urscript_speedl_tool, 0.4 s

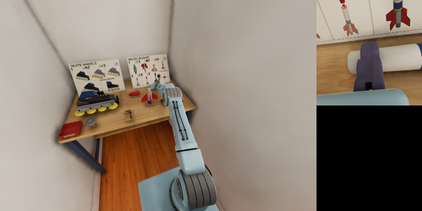R -37 553 938, -39 25 89, 92 1 40, 0. Camera 617, 0 67 74, 100 0 0

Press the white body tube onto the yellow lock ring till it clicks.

speedl(in_tool([-0.001, 0.006, 0.043, 0.00, 0.00, 0.00]), a=5)
rq_move(255)
